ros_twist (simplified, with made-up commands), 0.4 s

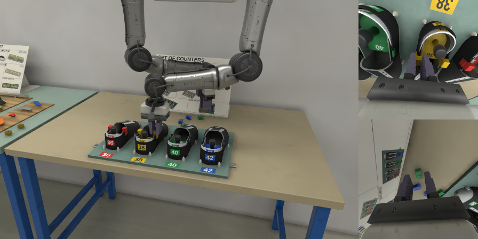R -126 40 67, 0 0 -100, 85 52 0, 29. L 236 -92 89, 0 1 -100, 1 -100 -1, 14. Base. Camera 1134 217 538, -89 -22 -39, -24 97 2

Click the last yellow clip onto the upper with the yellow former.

right_twist: {linear: {x: 0.000, y: 0.000, z: 0.000}, angular: {x: 0.00, y: 0.00, z: 0.00}}
right_gripper: {position: 0.029}
left_twist: {linear: {x: 0.001, y: -0.001, z: -0.041}, angular: {x: 0.00, y: 0.00, z: 0.00}}
left_gripper: {position: 0.000}
cmd_vel: {linear: {x: 0.000, y: 0.000}, angular: {z: 0.000}}
